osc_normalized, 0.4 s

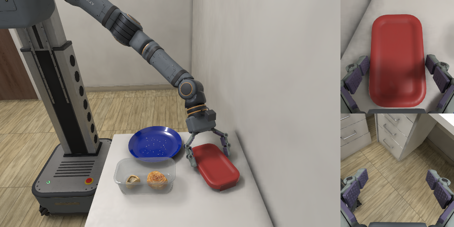R 453 -276 87, 62 47 -63, 70 -70 16, 106. L 484 712 17, 64 23 -73, 34 -94 0, 103. Camera 947 600 509, -83 -1 -56, 1 100 -3

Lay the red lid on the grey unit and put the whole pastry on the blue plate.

[0.000, 0.000, 0.000, 0.000, 0.000, 0.000, -1.00, 0.028, -0.063, 0.231, -0.100, 0.121, 0.010, -1.00]
